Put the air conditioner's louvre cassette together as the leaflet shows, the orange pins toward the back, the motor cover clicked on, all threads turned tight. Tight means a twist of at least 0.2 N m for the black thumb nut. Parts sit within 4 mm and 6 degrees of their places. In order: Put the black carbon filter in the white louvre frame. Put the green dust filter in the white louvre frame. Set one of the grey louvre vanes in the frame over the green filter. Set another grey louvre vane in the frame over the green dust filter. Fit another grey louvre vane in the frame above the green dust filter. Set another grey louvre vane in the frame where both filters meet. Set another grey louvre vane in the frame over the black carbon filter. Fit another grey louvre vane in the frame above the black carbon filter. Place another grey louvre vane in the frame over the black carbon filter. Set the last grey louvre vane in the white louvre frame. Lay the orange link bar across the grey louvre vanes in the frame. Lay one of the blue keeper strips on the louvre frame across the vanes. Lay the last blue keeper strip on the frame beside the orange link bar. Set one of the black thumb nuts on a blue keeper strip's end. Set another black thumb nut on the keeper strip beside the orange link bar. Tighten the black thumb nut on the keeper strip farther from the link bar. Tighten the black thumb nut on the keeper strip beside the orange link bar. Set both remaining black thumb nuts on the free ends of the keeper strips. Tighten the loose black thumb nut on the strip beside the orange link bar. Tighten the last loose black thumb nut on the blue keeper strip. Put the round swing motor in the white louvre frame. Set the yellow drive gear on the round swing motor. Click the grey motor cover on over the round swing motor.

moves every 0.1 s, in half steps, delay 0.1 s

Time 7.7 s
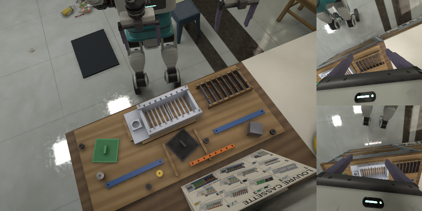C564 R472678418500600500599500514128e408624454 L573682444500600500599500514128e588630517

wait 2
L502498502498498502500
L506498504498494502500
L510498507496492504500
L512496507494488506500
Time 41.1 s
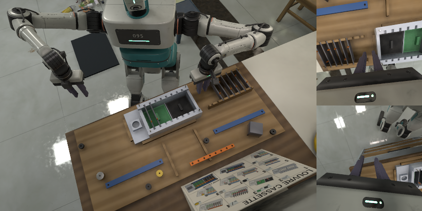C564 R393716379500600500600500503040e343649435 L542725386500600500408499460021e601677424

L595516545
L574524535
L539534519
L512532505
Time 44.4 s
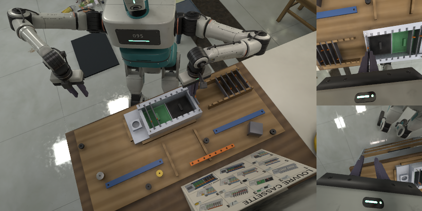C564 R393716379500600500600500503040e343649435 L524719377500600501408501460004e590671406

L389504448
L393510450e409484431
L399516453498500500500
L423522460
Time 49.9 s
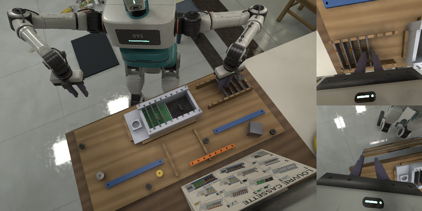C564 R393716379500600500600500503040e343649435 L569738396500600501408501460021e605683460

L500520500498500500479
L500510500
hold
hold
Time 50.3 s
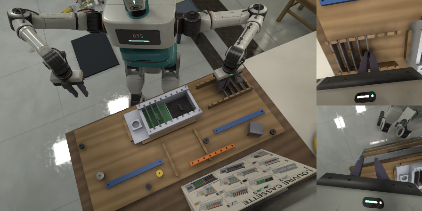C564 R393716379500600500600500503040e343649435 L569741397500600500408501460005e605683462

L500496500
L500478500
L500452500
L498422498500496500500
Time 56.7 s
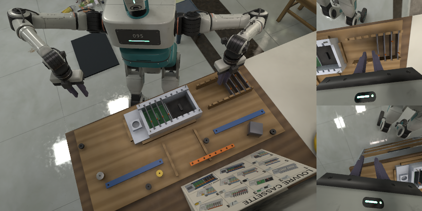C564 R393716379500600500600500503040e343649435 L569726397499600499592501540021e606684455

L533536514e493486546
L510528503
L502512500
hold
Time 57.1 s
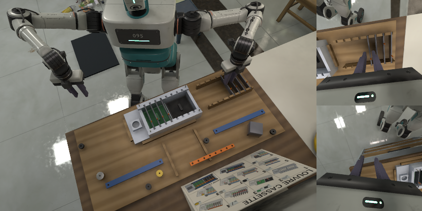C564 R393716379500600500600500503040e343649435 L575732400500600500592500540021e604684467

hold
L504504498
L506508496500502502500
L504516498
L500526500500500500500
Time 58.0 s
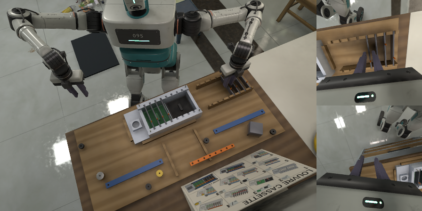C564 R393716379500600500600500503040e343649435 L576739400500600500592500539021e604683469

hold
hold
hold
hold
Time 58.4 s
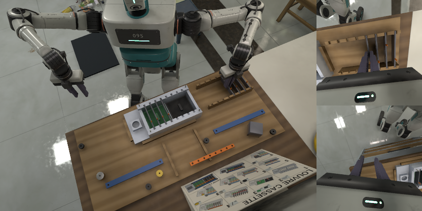C564 R393716379500600500600500503040e343649435 L576741400500600500592500539005e604683469

hold
L500496500
L500480500
L500456500
L498426498
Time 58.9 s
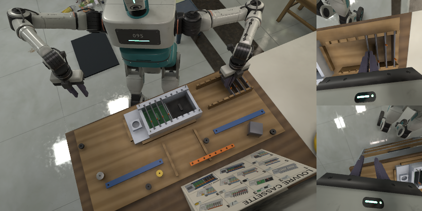C564 R393716379500600500600500503040e343649435 L576739400500600500592500540004e604683469

L488410493
L452428477
L413458460
L393480450
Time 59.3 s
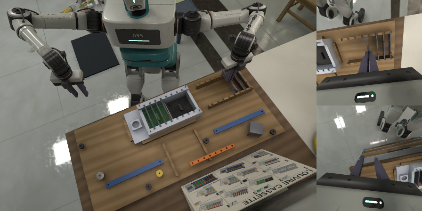C564 R393716379500600500600500503040e343649435 L572723398500600500592500540004e605682460

L387490448
L387494450
L387496448
L387498448
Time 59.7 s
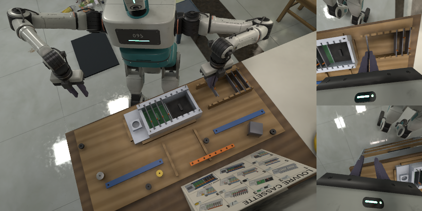C564 R393716379500600500600500503040e343649435 L548720387501600501592499539004e603678431

L387502448e436478381
L389504448e429482393
L391506448e421486402
L393512452498500502500
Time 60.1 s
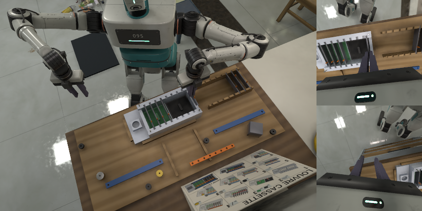C564 R393716379500600500600500503040e343649435 L523720376501600501592499540004e589674404

L405516455
L436526469
L469532484
L490522493
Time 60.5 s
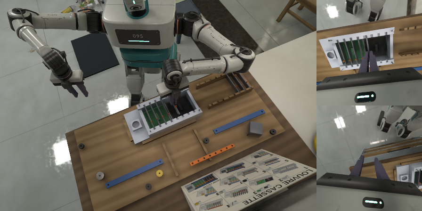C564 R393716379500600500600500503040e343649435 L503724368501600501592499540004e573673389

hold
hold
hold
L502508500
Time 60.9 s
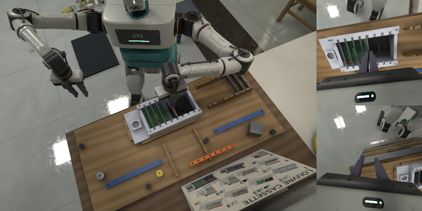C564 R393716379500600500600500503040e343649435 L502726367500600500592500540004e573675388

L504516500
L502522500
L500526498
L500528500
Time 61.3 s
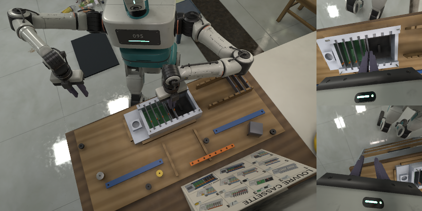C564 R393716379500600500600500503040e343649435 L502730367500600500592500540004e573676388

L500526500
L500520500
L500516500
hold
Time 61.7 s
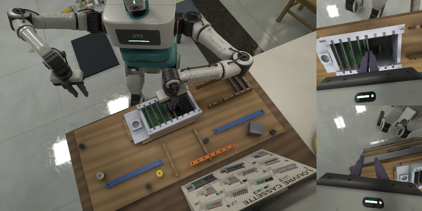C564 R393716379500600500600500503040e343649435 L502735367500600500592500540004e574679388

L500502500
hold
hold
L500502500500500500511
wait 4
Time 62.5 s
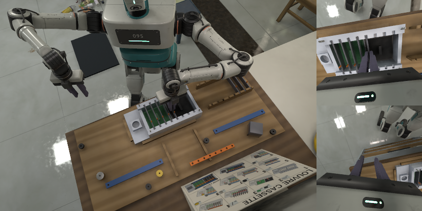C564 R393716379500600500600500503040e343649435 L502736367500600500592500540015e574679389

hold
L500486500
L500462500
L521450510
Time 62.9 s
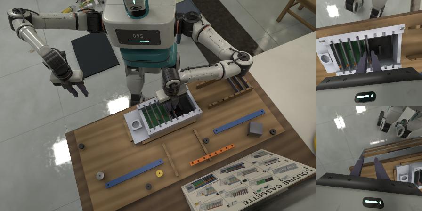C564 R393716379500600500600500503040e343649435 L502734367500600500592500540015e574679389

L560458528
L591472543500500500506
L605482550e582494588
L607490550
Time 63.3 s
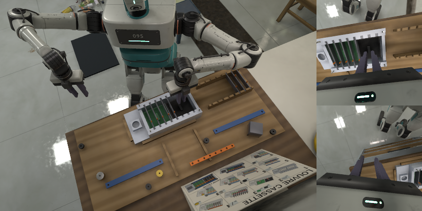C564 R393716379500600500600500503040e343649435 L516726373499600500592501540015e583676397

L607494550
L609496552
L611498552
L609500552
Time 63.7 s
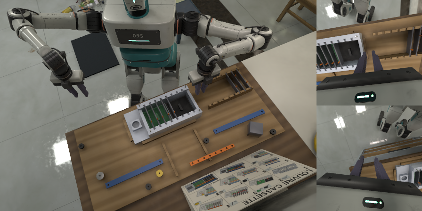C564 R393716379500600500600500503040e343649435 L540724384499600499592501540021e600677421

L609502550
L609502550
L609506550e502516620
L603510549e492510612
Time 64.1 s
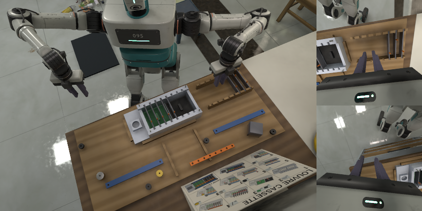C564 R393716379500600500600500503040e343649435 L564725395499600500592501540021e606680451

L597516547e481494605
L576524533e480476581
L539534517e487482543
L512530505e495496514
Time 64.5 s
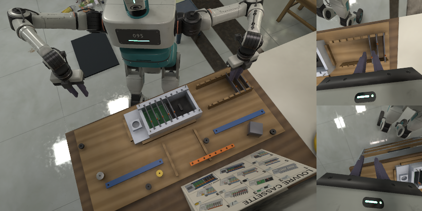C564 R393716379500600500600500503040e343649435 L583729403499600500592501540021e603679473

L502516500
hold
hold
hold
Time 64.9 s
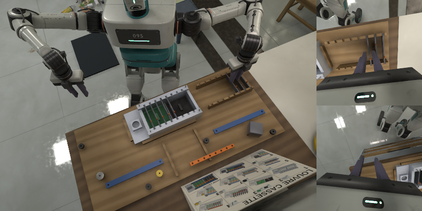C564 R393716379500600500600500503040e343649435 L583732404500600500592500540021e602678475

L500510498
L500522498
L500530498
L500534500
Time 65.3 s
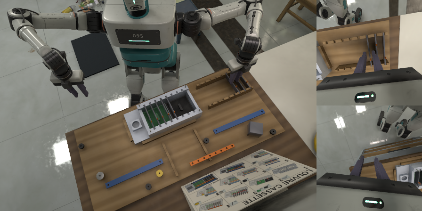C564 R393716379500600500600500503040e343649435 L583735403500600500592500540021e602678475

L500528500
L500520500500500498479
L500512500
hold
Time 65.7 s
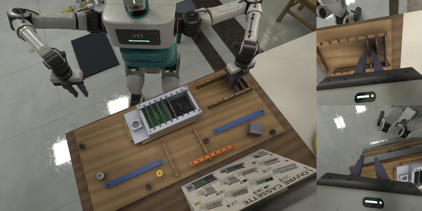C564 R393716379500600500600500503040e343649435 L583741403501600500592499540018e602678476

hold
L500496500
L500478500
L500454500
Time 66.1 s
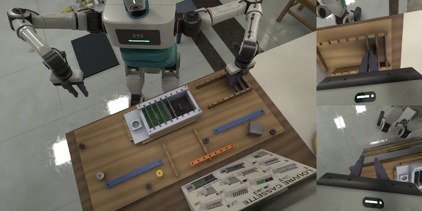C564 R393716379500600500600500503040e343649435 L583740403501600500592499540004e602677476

L498426498
L488410495e508492474
L450428476e514476445
L411458458
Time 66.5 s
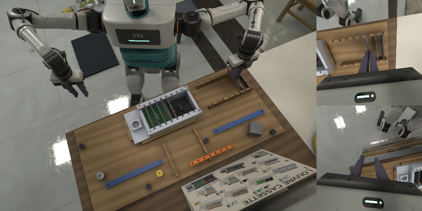C564 R393716379500600500600500503040e343649435 L581724402501600499592499540004e603677473

L389482450
L387490448
L387496448
L387498448e475528348
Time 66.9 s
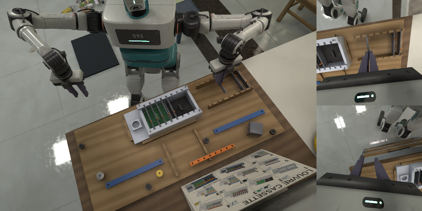C564 R393716379500600500600500503040e343649435 L558720392501600500592499539004e606677447

Re500496500 L389500448e458518355
L387502448e447506366
Re502502500 L387504448498500502500e438484383
L387506448e435462403
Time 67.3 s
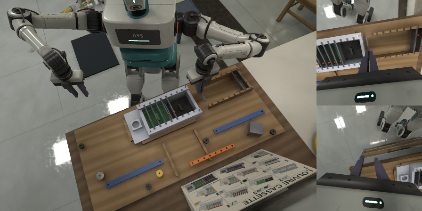C564 R393717379500600500600500503040e343649435 L533720381501600501592499540004e596682414

L393510450e432460417
L405518455498500502500e433480429
L436528469
L467532486
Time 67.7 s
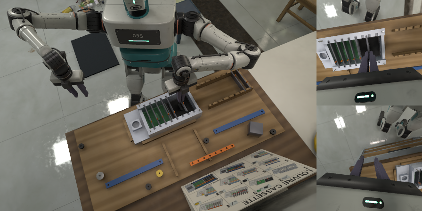C564 R393716379500600500600500503040e343649435 L511723371501600500592499540004e581675395

L490522495
L498508498
hold
hold
L500506500
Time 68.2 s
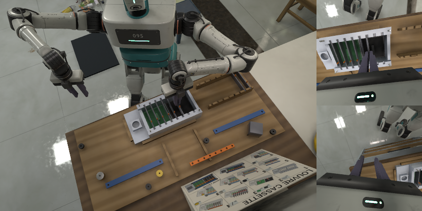C564 R393716379500600500600500503040e343649435 L509727370500600500592500540004e578677392

L500514502
L500522502
L500526500
L502526500
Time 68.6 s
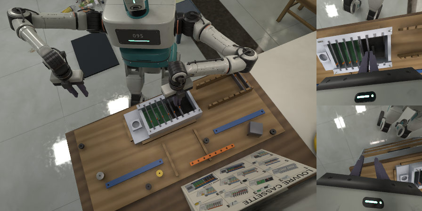C564 R393716379500600500600500503040e343649435 L509729370500600500592500540004e578678392

L502526500
L500522500
L500514500
L500506500
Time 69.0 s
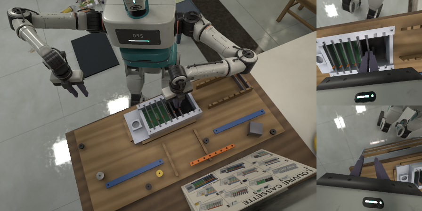C564 R393716379500600500600500503040e343649435 L509735370500600500592500540004e579681393

hold
hold
L500502500500500500511
hold
hold
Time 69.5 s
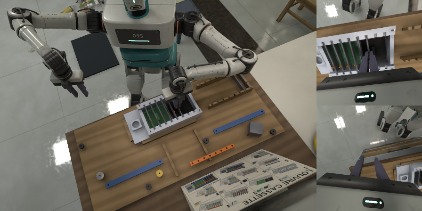C564 R393716379500600500600500503040e343649435 L509736370500600500592500540004e579681393

hold
L500486500
L500460500
L521450510
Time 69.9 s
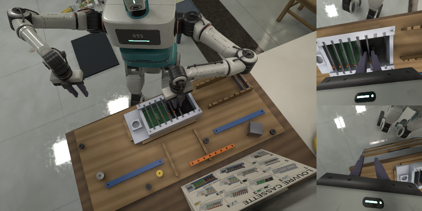C564 R393716379500600500600500503040e343649435 L509734370500600500592500540015e579681393

L560458528
L591472543500500500506
L605482550
L607490550
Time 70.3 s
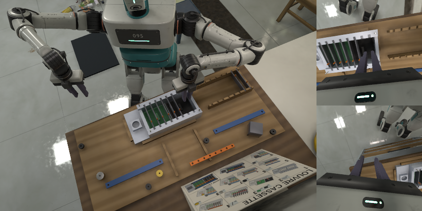C564 R393716379500600500600500503040e343649435 L523725376500600499592500540015e588678402

L609494552
L609496552
L609498552
L609500550
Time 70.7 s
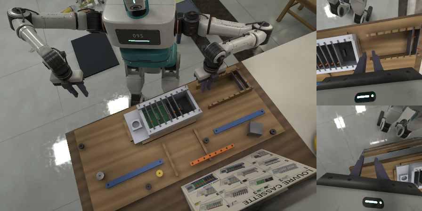C564 R393716379500600500600500503040e343649435 L547724387500600499592500540021e602679429

L609502550e513506631
L609502550e502512620
L607506552502500500500e488502617
L605512550e478478615
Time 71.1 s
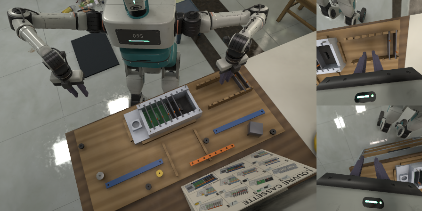C564 R393716379500600500600500503040e343649435 L571724398500600499592501540021e606680458

L599516547e471456600
L576522535
L539532517
L514532503
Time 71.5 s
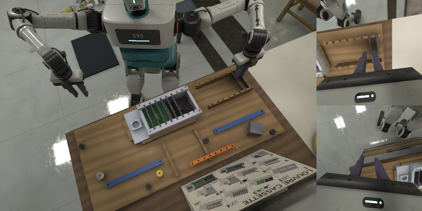C564 R393716379500600500600500503040e343649435 L590729407499600500592501540021e600675479

hold
hold
L498500500
hold
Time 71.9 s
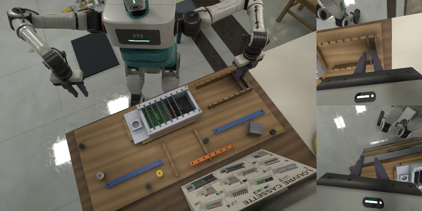C564 R393716379500600500600500503040e343649435 L590732407500600500592500540021e600674481

L500506500
L502516500498498500500
L502526500
L500532500
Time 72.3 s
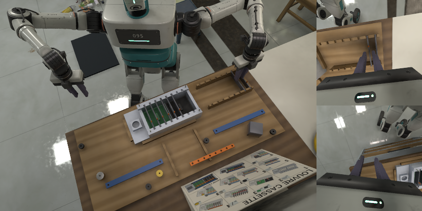C564 R393716379500600500600500503040e343649435 L591734407500600500591500540021e600674481

L500532500
L500524500
L500514500500500498479
L500506500
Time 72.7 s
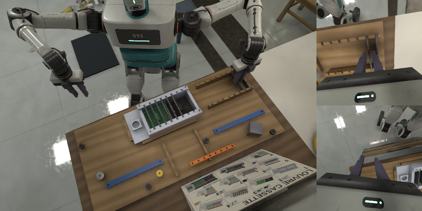C564 R393716379500600500600500503040e343649435 L590740407500600500592500540021e599674482

hold
hold
hold
hold
L500490500
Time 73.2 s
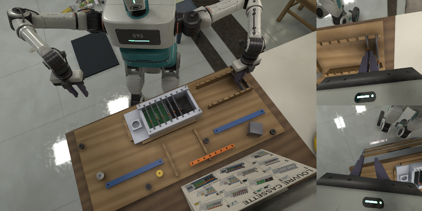C564 R393716379500600500600500503040e343649435 L591741407501600500592499540004e599674482

L500470500
L490448495500510500500
L475430488500528500500e512512475
L452434477500552500500
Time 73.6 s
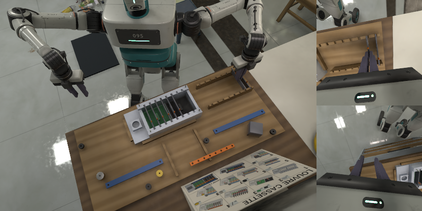C564 R393716379500600500600500503040e343649435 L589733406501600499594499535004e600673481

L426456465502576500500
L415476460502592500500
L419484460502598502500
L424488465502598502500
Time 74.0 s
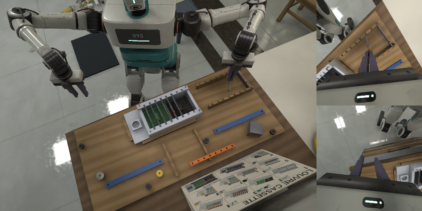C564 R393716379500600500600500503040e343649435 L573723399501600500597499476004e604676467

L426492467500596500500
L428494467500596500500
L432494467500598502500
L432496467500598502500
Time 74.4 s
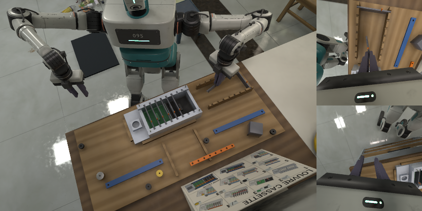C564 R393716379500600500600500503040e343649435 L557722392501600500555499417004e606678446

L432496469500598500500
L430498467500596500500
Re500500502 L428498465500596502500e468504410
L426500465500598500500e460502411
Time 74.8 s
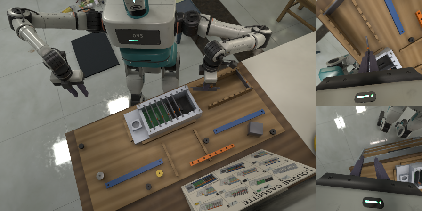C564 R393716379500600500600500503040e343649435 L542721385501600500485500401004e601681425

Re500500500 L422500462500598500500e454494415
L417506460500594502500e449480422
L413510460500588502500e447472428
L428518467500568502500e454478445
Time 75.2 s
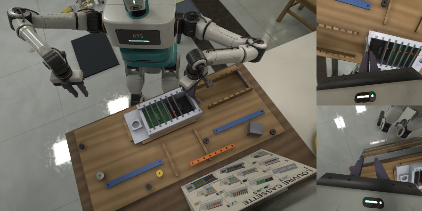C564 R393716379500600500600500503040e343649435 L524722376501600500423501437004e591679406

L457528479498540502500
L481528491498518502500
hold
hold
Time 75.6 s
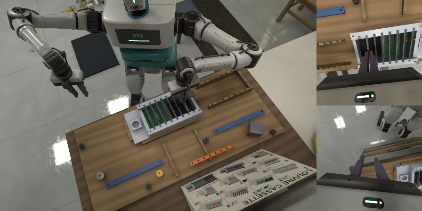C564 R393716379500600500600500503040e343649435 L515727373501600500408500460004e584677397

hold
hold
L502508498
L504516498
L504522498
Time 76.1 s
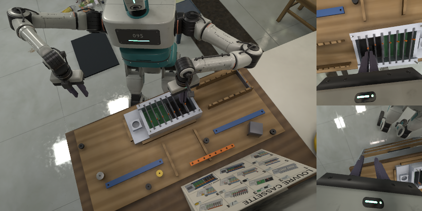C564 R393716379500600500600500503040e343649435 L516727372500600500408500460004e584678398

L502524500
L500526500
L500526500
L500520500
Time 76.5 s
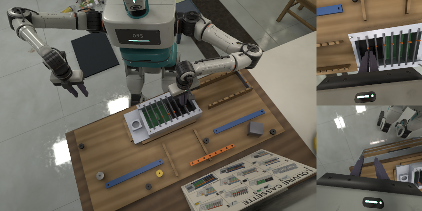C564 R393716379500600500600500503040e343649435 L516733372501600500408500460004e585680398

L500514500
L500508502
hold
L500504500
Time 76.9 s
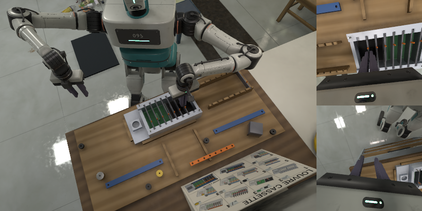C564 R393716379500600500600500503040e343649435 L516735372500600500408500460004e585681399

hold
L500500500
hold
hold
hold
L500500500500500500511
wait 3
L500498500
